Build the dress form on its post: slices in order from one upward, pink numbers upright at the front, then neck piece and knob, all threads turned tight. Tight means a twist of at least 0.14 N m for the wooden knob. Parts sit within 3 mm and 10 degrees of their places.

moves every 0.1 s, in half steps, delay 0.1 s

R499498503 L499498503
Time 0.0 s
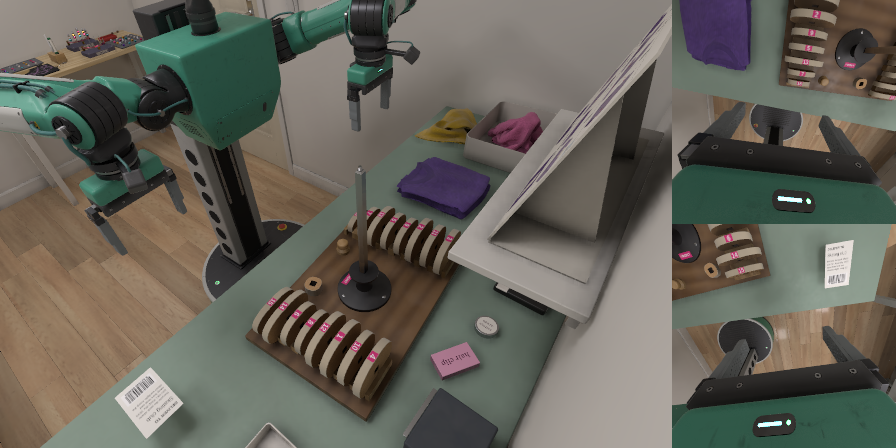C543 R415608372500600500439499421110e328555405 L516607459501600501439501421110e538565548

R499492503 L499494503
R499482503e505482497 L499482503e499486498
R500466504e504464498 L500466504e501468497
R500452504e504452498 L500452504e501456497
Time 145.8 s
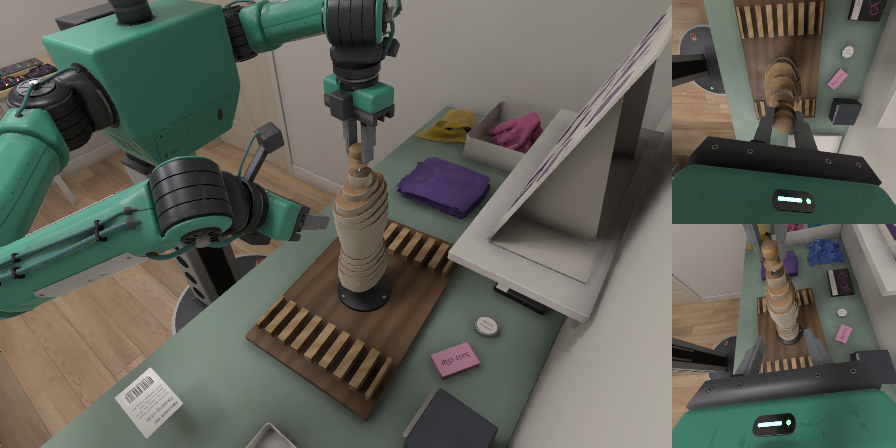C543 R485595361543567560581500442059e373587324 L507590392500600498566498425028e520551485

hold
hold
hold
L501500506
L502504508
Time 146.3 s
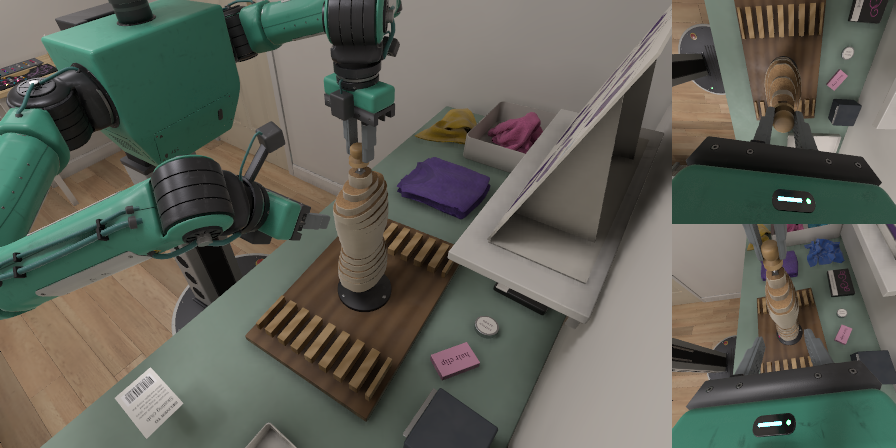C543 R486595362543568560581500442059e374587324 L507590393500600498567498426028e520551485

L502508508
L502510508
L502508508
L501506506
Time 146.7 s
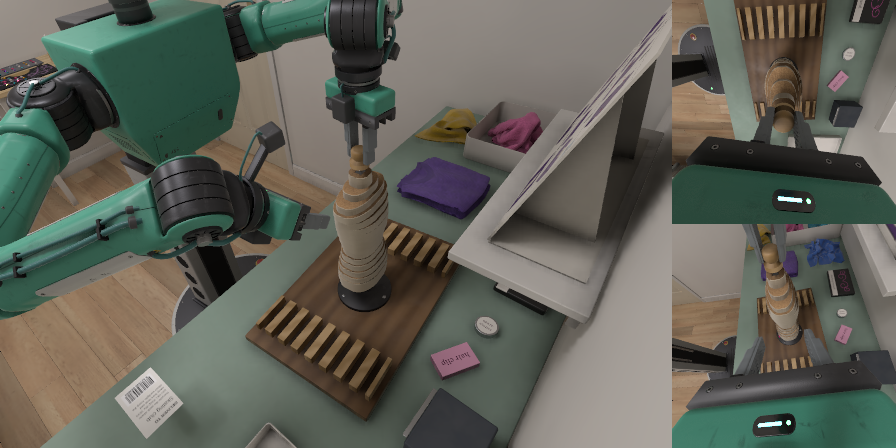C543 R486595362543568560581500442059e374587324 L508592394500600498567498426028e521552486

L500506504
L499506503
L500504504
hold
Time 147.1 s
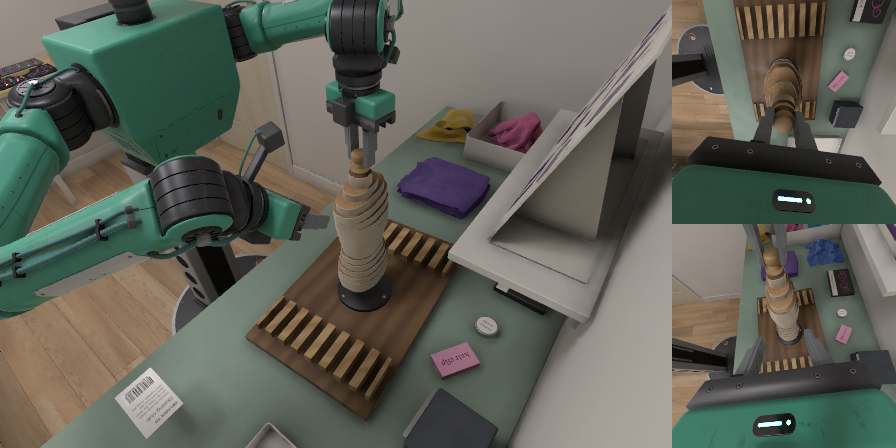C543 R485595361543567560581500442059e374587324 L508593394500600498567498426028e521553486

hold
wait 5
L501500506500528500500
L501500506500560500500
L499500507500586500500e501508497
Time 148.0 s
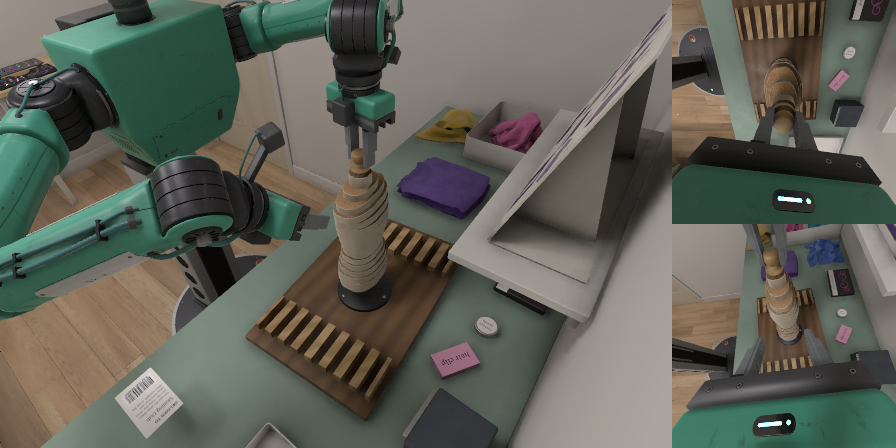C543 R486595361543567560581500442059e374587324 L508593394500600498562498421028e521553486

R498496505 L499500507500604500500
L497500508499612498500
L498500510499614498500
L498500510500614500500e500512496
